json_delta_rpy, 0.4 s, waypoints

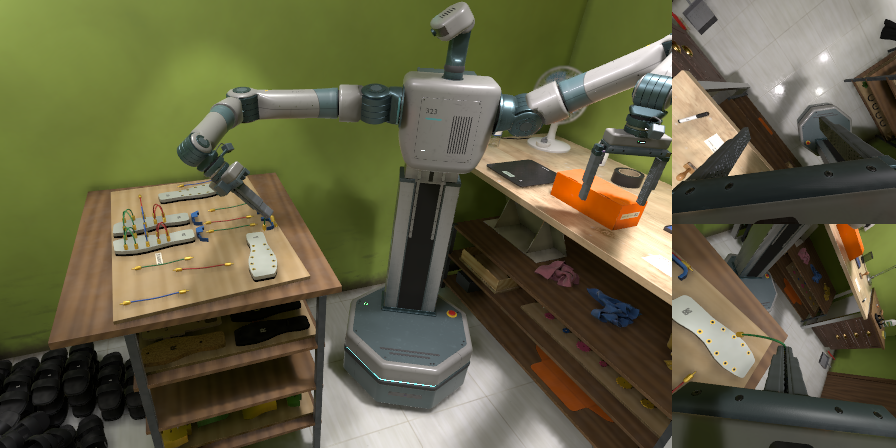R 464 -509 221, -10 70 -70, 45 66 60, 2. L 472 380 370, 0 0 -100, 0 -100 0, 128. Base. Camera 1527 -204 833, -86 -9 -51, -12 99 4

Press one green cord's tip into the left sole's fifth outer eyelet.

{"right": {"position": {"x": 0.5, "y": 0.3, "z": -20.5}, "rotation": {"roll": -0.8, "pitch": 1.0, "yaw": 0.0}, "grip": 0.00}, "left": {"position": {"x": -0.1, "y": 0.2, "z": -0.1}}, "base": {"forward": 0.0, "left": -0.2, "turn_left": 0.0}}
